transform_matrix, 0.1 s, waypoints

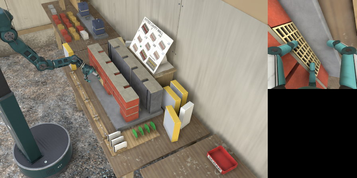R 572 -194 844, 42 -14 -90, -13 97 -21, 95, tips 0 -55 152, 49 28 152, -48 28 153. Base. Camera -409 -1560 2245, 54 49 -68, 68 -74 0
matrix: -0.898 -0.135 0.419 0.572 -0.211 0.967 -0.140 -0.194 -0.386 -0.214 -0.897 0.844; gripper: 0.095; thumb: 0.000 -0.055 0.152; index: 0.049 0.028 0.152; middle: -0.048 0.028 0.153
base: 0.000 0.000 0.000

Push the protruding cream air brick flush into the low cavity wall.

matrix: -0.898 -0.136 0.419 0.564 -0.212 0.967 -0.140 -0.190 -0.387 -0.215 -0.897 0.847; gripper: 0.100; thumb: 0.000 -0.059 0.153; index: 0.051 0.029 0.152; middle: -0.050 0.029 0.153
base: -0.001 0.000 0.000
